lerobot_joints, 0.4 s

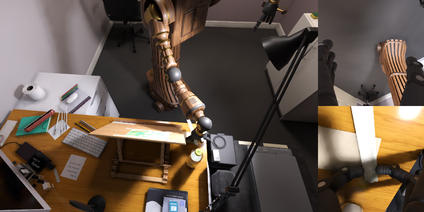R joints 46 15 41 8 -89 -73, 669 -415 739, -2 -4 -100, 48 88 -4, 17, tips 0 -20 127, 23 91 138, 0 15 129, -23 90 138. L joints -12 140 121 -49 56 -66, 435 370 1085, 0 0 -100, 0 -100 0, 126, tips 0 76 145, 23 -74 147, 0 -74 147, -23 -74 147. Torso joints 717. Camera 819 -799 1752, -42 31 -85, 63 78 -3
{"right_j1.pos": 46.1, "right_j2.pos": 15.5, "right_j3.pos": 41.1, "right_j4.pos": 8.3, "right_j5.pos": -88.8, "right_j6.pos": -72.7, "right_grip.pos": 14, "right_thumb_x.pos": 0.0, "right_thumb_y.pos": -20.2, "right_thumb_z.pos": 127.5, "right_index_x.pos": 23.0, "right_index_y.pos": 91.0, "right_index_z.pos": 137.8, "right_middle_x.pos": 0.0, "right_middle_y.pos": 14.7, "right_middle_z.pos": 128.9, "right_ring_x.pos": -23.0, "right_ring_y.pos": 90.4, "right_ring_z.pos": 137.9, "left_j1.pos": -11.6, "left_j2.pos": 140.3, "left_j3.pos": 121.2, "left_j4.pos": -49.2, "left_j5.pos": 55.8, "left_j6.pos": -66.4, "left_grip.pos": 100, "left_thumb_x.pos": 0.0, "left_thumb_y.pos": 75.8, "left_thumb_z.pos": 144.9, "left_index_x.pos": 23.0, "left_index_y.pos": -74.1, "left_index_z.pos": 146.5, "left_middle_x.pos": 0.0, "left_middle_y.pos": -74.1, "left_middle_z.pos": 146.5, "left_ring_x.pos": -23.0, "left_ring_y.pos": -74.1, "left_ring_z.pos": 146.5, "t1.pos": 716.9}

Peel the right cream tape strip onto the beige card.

{"right_j1.pos": 44.6, "right_j2.pos": 17.3, "right_j3.pos": 42.9, "right_j4.pos": 14.6, "right_j5.pos": -87.9, "right_j6.pos": -73.7, "right_grip.pos": 2, "right_thumb_x.pos": 0.0, "right_thumb_y.pos": -17.7, "right_thumb_z.pos": 127.6, "right_index_x.pos": 23.0, "right_index_y.pos": 90.9, "right_index_z.pos": 137.9, "right_middle_x.pos": 0.0, "right_middle_y.pos": 11.5, "right_middle_z.pos": 128.1, "right_ring_x.pos": -23.0, "right_ring_y.pos": 90.6, "right_ring_z.pos": 137.7, "left_j1.pos": -11.9, "left_j2.pos": 140.6, "left_j3.pos": 121.0, "left_j4.pos": -48.9, "left_j5.pos": 55.6, "left_j6.pos": -66.7, "left_grip.pos": 100, "left_thumb_x.pos": 0.0, "left_thumb_y.pos": 75.8, "left_thumb_z.pos": 144.9, "left_index_x.pos": 23.0, "left_index_y.pos": -74.1, "left_index_z.pos": 146.5, "left_middle_x.pos": 0.0, "left_middle_y.pos": -74.1, "left_middle_z.pos": 146.5, "left_ring_x.pos": -23.0, "left_ring_y.pos": -74.1, "left_ring_z.pos": 146.5, "t1.pos": 716.7}
